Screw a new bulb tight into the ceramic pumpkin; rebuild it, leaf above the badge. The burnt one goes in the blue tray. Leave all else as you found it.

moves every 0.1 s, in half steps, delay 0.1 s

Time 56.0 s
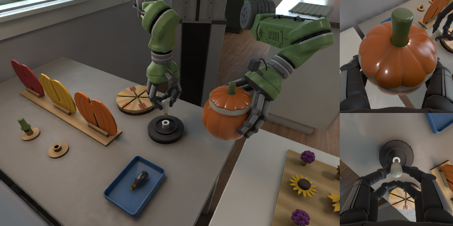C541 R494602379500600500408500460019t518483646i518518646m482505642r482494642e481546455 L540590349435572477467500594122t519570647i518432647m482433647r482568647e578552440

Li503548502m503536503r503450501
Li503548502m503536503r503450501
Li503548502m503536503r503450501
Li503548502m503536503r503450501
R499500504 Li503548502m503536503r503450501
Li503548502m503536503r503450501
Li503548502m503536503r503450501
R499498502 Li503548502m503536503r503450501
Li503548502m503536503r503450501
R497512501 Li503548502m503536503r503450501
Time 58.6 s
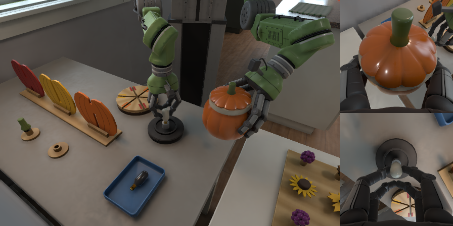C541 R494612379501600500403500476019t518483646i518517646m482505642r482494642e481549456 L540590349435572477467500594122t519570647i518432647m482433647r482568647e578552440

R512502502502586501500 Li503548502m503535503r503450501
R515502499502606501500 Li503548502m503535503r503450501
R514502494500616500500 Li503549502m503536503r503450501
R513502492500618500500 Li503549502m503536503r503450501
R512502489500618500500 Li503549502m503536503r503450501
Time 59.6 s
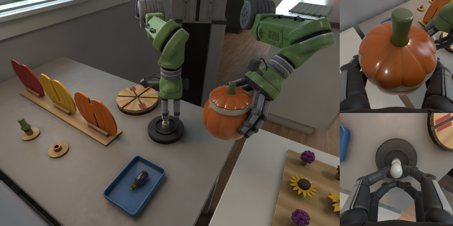C541 R499612374500600500522500598019t518483646i518518646m482505642r482494642e482554449 L540590349435572477467500594122t519570647i518432647m482433647r482568647e578552440

R490502486501620498500i499474489 Li503548502m503536503r503450501
R487502489500618500500i499474489 Li503548502m503536503r503450501
R483502493500616500500i499474489 Li503548502m503535503r503450501
R483502495500618500500i499474489 Li503548502m503536503r503450501
R482502498499620502500i499474489 Li503548502m503536503r503450501
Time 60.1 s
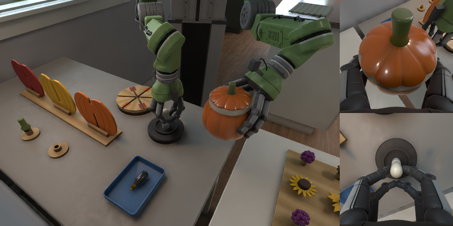C541 R496612371500600500597499525019t518483646i518518646m482505642r482494642e482555446 L540590349435572477467500594122t519570647i518432647m482433647r482568647e578552440

R480502502499618502500i499474489 Li503548502m503535503r503450501
R481502507500618500500i499474489 Li503548502m503535503r503450501
R482502511500618500500i499474489 Li503548502m503536503r503450501
R485502514500618500500i499474489 Li503548502m503536503r503450501
R489504515500618500500i499474489 Li503548502m504536503r503450501
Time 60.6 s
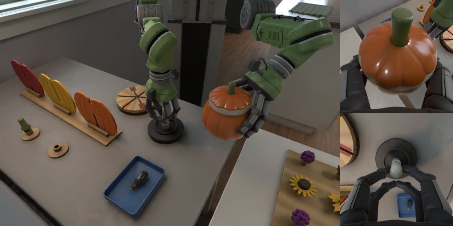C541 R492612372501600500568500426019t518483646i518517646m482505642r482494642e481557448 L540590349435572477467500594122t519570647i518432647m482433647r482568647e578552440

R492502518499618502500 Li503548502m504536503r503449501
R494500519499618502500i499475489 Li503548502m504535503r503450501
R499500516500598500500 Li504548502m504535503r503450501
R500500513500574500500 Li504548502m504536503r503450501
R499500508500542500500 Li504548502m504536503r503450501
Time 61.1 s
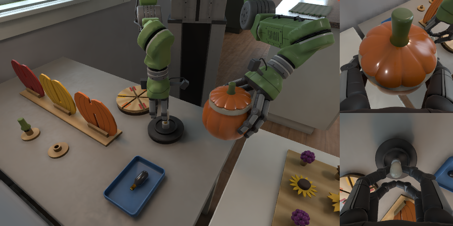C541 R491612376500600500482500402019t518483646i518517646m482505642r482494642e481559452 L540590349435572477467500594122t519570647i518432647m482433647r482568647e578552440

R499500504500518500500 Li504548502m504536503r503449501
R499500502 Li504548502m504536503r503450501
Li504548502m504536503r503449501
Rt500517493i499478491m500489495r500511495 Li504548502m504535503r503450501
R500500500500498500500t500507497i500491497m500495498r500505498 Li504548502m504536503r503450501
R500500500500496500500t500499500i500500501m500501500r500499500 Li504548502m504536503r503450501
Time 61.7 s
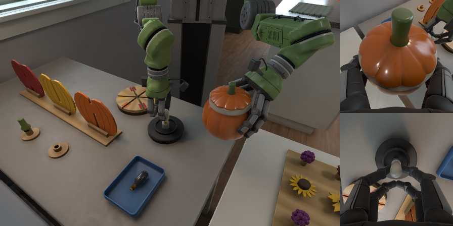C541 R491612376500600500475500403019t518482647i518517646m482505642r482494642e481559452 L540590349435572477467500594122t519570647i518432647m482433647r482568647e578552440

R498500499500490500500t500499500i500501500 Li504548502m504536503r503450501
R498500499500484500500t500499500i500502500m500502500r500499500 Li504548502m504536503r503449501
R499500497499466502500t500499500i500502500m500502500r500498500 Li504548502m504536503r503450501
R500498494499446502500t500496499i500505499m500505500r500495500 Li504548502m504535503r503450501
R501498490500422500500t500495499i500505500m500511502r500490502 Li504548502m504536503r503449501
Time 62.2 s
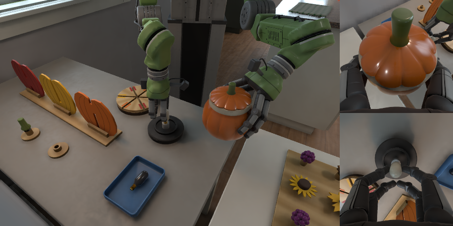C541 R490612375500600500501500400026t518479647i518520646m482508642r482491643e481558451 L540590349435572477467500594122t519570647i518432647m482433647r482568647e578552440

R504498489500402500500t500497500i500503500m500512503r500489503 Li504548502m504536503r503450501
R506498487500392500500t500500501m500511503r500490503 Li504548502m504535503r503450501
R510500488500388500500m500507502 Li504548502m504535503r503450501
R511498491501388498500t500501500m500504502r500496501 Li504548502m504536503r503450501
R514498494500388500500 Li504548502m504536503r503449501
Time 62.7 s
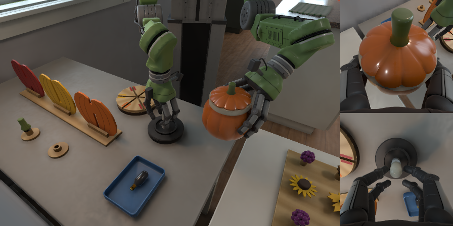C541 R492612371500600501583500445031t518476647i518524646m482522646r482478646e482557447 L540590349435572477467500594122t519570647i518432647m482433647r482568647e578552440

R516498497498388499500 Li504548502m504536503r503450501
R516500501498388499500 Li504548502m504536503r503449501
R516498503500390500500 Li504548502m504536503r503449501
R517498507500390500500 Li504548502m504536503r503450501
R515498511500388500500e501486504 Li504548502m504536503r503449501e501502498
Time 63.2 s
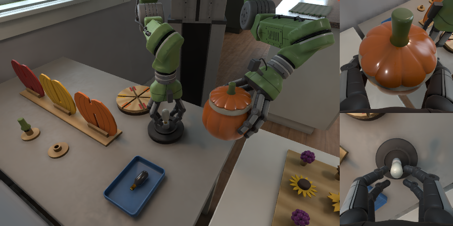C541 R497612371500600500590500543031t518477647i518524646m482523647r482477646e482555447 L540590349435572477467500594122t519570647i518432647m482433647r482568647e578552440

R513500512500388500500 Li504548502m504536503r503450501
R510498516500388500500 Li504548502m504536503r503449501
R507498519501388498500 Li504548502m504536503r503449501
R503498518501388498500 Li504548502m504535503r503450501
R500500519500390500500 Li504548502m504536503r503449501
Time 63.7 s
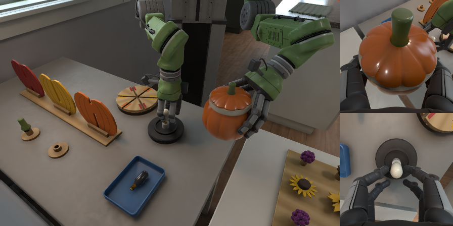C541 R499612375500600501508499600031t518477647i518524646m482523647r482477646e482553450 L540590349435572477467500594122t519570647i518432647m482433647r482568647e578553440

R496500520498390499500 Li504548502m504536503r503450501
R493498517498388499500 Li504548502m504536503r503450501
R491498516500388500500 Li504548502m504536503r503449501
R489498515500390500500 Li504548502m504535503r503450501
R488500511500408500500 Li504548502m504536503r503449501
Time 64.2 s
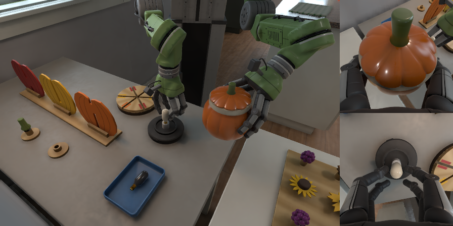C541 R498612379500600500418500558031t518477647i518524646m482523647r482477646e481551454 L540590349435572477467500594122t519570647i518432647m482433647r482568647e578553440

R489500507500430500500 Li504548502m504536503r503449501
R494498505500460500500 Li504548502m504536503r503449501
R497498503500486500500 Li504548502m504536503r503449501
Li504548502m504536503r503450501
Li504548502m504536503r503450501
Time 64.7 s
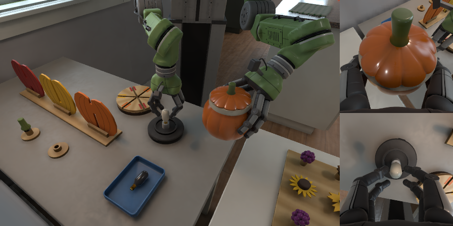C541 R496612379500600500404500527031t518477647i518524646m482523647r482477646e481550455 L540590349435572477467500594122t519570647i518432647m482433647r482568647e578553440

R501498503t500502500i500499500m500498500r500501500 Li504548502m504536503r503449501
Rt500507500i500493500m500492500r500506500 Li504548502m504535503r503450501
R501498503500504500500t500509500i500491500m500492500r500508500 Li504548502m504536503r503449501
Rt500505499i500493499m500493498r500507499 Li504548502m504536503r503449501
R499500502500504500500t500509496i500487495m500487494r500513495 Li504548502m504536503r503449501
R499500502498506499500t500515492i500477489m500480489r500520490 Li504548502m504536503r503449501
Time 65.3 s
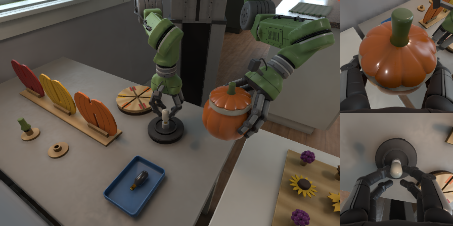C541 R496612379500600500405500530021t518482647i518518647m482513645r482486645e481550455 L540590349435572477467500594122t519570647i518432647m482433647r482568647e578553440

R499498502498506499500t500517492i500476488m500481490r500519490 Li504548502m504536503r503450501
R500498500500510500500t500519492i500475489m500486494r500514494 Li504548502m504536503r503450501
R502498501500516500500 Li504548502m504536503r503449501
R504498499500534500500 Li504548502m504536503r503449501
R507498498500554500500 Li504548502m504536503r503449501
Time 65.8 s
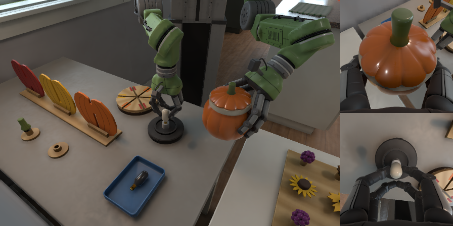C541 R497613379500600500410500544019t518483646i518517646m482505642r482494642e481551454 L540590349435572477467500594122t519570647i518432647m482433647r482568647e578553440

R508498494500578500500 Li504548502m504536503r503449501
R509498490500596500500 Li504548502m504536503r503450501
R508498488499608502500 Li504548502m504536503r503449501
R506498487499610502500 Li504548502m504536503r503449501
R502498486498610499500 Li504548502m504536503r503449501
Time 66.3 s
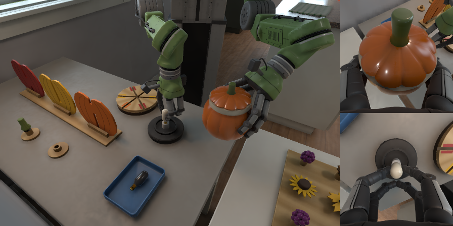C541 R499613376500600500477499597019t518483646i518518646m482505642r482494642e482552451 L540590349435572477467500594122t519570647i518432647m482433647r482568647e578553440

R499498485498610499500 Li504548502m504536503r503449501
R494498486500610500500 Li504548502m504536503r503450501
R492498487500612500500 Li504548502m504536503r503449501
R489498488500612500500 Li504548502m504536503r503449501
R488498490500610500500i500474488 Li504548502m504536503r503449501
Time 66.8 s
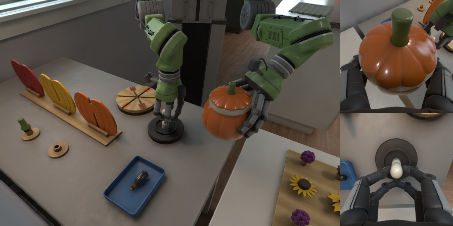C541 R498613372500600500571500570019t518483646i518518646m482505642r482494642e482554447 L540590349435572477467500594122t519570647i518432647m482433647r482568647e578553440

R485498493500610500500 Li504548502m504536503r503449501
R484498497499610502500 Li504548502m504536503r503450501
R484498499499610502500 Li504548502m504536503r503449501
R482498503500610500500 Li504548502m504536503r503449501
R484498505500608500500 Li504548502m504536503r503449501
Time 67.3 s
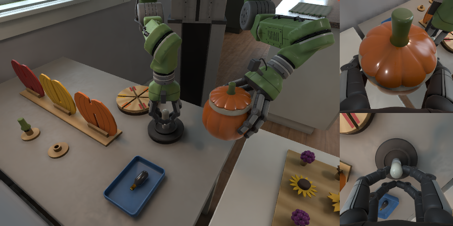C541 R494613371500600500597500475019t518483646i518518646m482505642r482494642e482555447 L540590349435572477467500594122t519570647i518432647m482433647r482568647e578553440

R485498508500610500500 Li504548502m504536503r503449501
R486498512500610500500 Li504547502m504536503r503450501
R489498513500610500500 Li504548502m504536503r503449501
R493498517499610502500 Li504548502m504536503r503449501
R495498517500608500500 Li504547502m504536503r503449501
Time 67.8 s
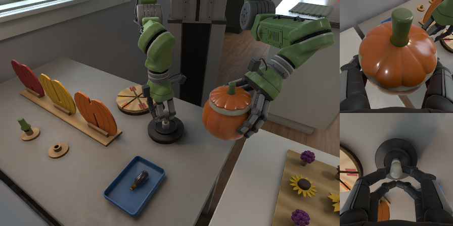C541 R491613374500600500530500405019t518483646i518517646m482505642r482494642e481557450 L540590349435572477467500594122t519570647i518432647m482433647r482568647e578553440

R497498516500592500500 Li504548502m504536503r503449501
R498498512500570500500 Li504547502m504536503r503450501
R499498508500542500500 Lt498480505i504548502m504536503r503450501
R499498504 Li504548502m504536503r503449501
Li504547502m504536503r503449501
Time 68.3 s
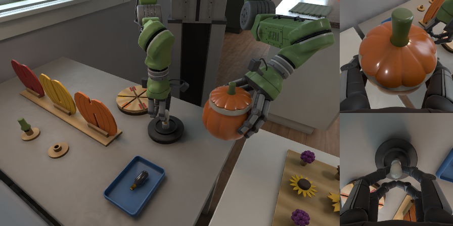C541 R491613376500600500476500403019t518483646i518517646m482505642r482494642e481558452 L540590349435572477467500594122t519570647i518432647m482433647r482568647e578553440

Li504547502m504536503r503449501
Rt500515494i500478491m500489495r500511495 Lt498481504i504548502m504536503r503450501
R497498501500498500500t500507498i500490497m500495498r500505498 Li504548502m504536503r503450501
R497498501500496500500t500499500i500501500m500501500r500499500 Li504548502m504536503r503449501
R498498499500490500500 Li504548502m504536503r503449501
R498500499500484500500t500499500i500502500m500502500r500499500 Li504548502m504536503r503449501
R499500497500466500500t500499500i500502500m500502500r500498500 Li504548502m504536503r503449501
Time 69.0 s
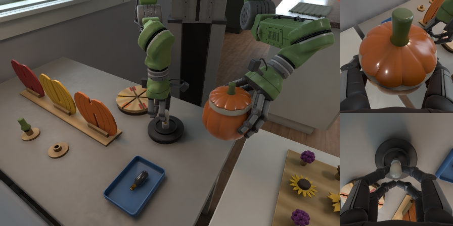C541 R491613376500600500481500402023t518480647i518519646m482507642r482492643e481558452 L540590349435572477467500594121t519569648i518432647m482433647r482568647e578553440

R500500494500446500500t500496499i500504500m500505500r500495500 Li504548502m504536503r503450501
R501498490500422500500t500495499i500504500m500511502r500489502 Li504548502m504536503r503449501
R504498489498400499500m500512503r500488503 Li504548502m504536503r503449501
R506498487498390499500t500500501m500511503r500490503 Li504547502m504536503r503449501
R510498488500390500500m500507502r500494502 Li504548502m504536503r503449501
